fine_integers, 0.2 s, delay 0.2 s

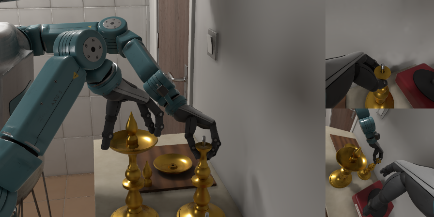R 421 -262 313, 0 0 -100, 82 57 0, 96, tips 15 -12 123, 21 106 124, 4 106 125. L 596 -112 191, 0 -66 -75, -100 -5 4, 13, tips 15 -32 124, 22 -61 125, 4 -60 125. Base. Camera 453 -990 648, 4 93 -35, 100 -5 0
42064,-26189,31349,14535,27838,-6,9600,1504,-1204,12307,2121,10565,12425,405,10633,12532,59573,-11157,19092,18464,-17362,6641,1297,1459,-3249,12399,2161,-6094,12511,356,-5998,12476,0,0,0

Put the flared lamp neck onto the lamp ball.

42041,-26201,31325,14537,27839,-8,9600,1500,-1198,12309,2123,10560,12426,403,10630,12534,59558,-11151,19094,18468,-17355,6630,1658,1433,-3038,12438,2135,-6340,12525,399,-6234,12494,3,1,0
